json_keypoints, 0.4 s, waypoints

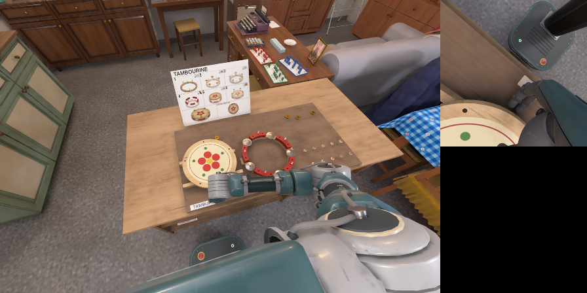R 366 -75 58, 77 3 -64, -64 -2 -77, 55, tips 15 12 124, 24 82 125, 7 82 125, -10 40 66, -21 39 59. Base. Camera 119 -22 763, 52 -14 -84, -27 -96 0
{"arm": {"points": [274.1, -78.3, 134.8, 390.1, -74.3, 86.4, 341.8, -75.9, 28.9], "thumb": [14.7, 11.8, 124.4], "index": [23.8, 81.7, 125.0], "middle": [6.6, 82.0, 125.2], "ring": [-10.1, 40.1, 65.8], "little": [-21.4, 39.5, 59.1]}, "base": [0.0, 0.0, 0.000]}

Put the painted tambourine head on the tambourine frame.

{"arm": {"points": [293.6, -77.4, 134.5, 409.6, -73.3, 86.1, 361.2, -74.9, 28.4], "thumb": [14.8, 11.6, 124.3], "index": [23.8, 81.1, 125.0], "middle": [6.6, 81.2, 125.2], "ring": [-10.1, 40.0, 65.8], "little": [-21.2, 39.5, 59.1]}}
